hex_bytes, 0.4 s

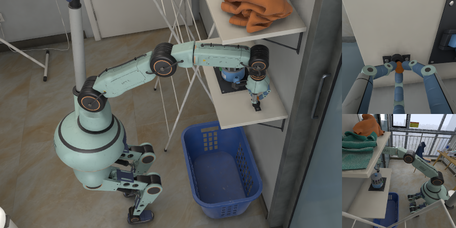R 251 1200 1114, 7 99 14, 37 -16 92, 13, tips 0 -14 146, 13 8 146, -13 7 146. Base. Camera 1245, -7 75 66, 100 9 0

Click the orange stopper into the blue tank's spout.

9358FF7378037C16A5FF580082F7EF7D57DF7D88347DB7D9800800800
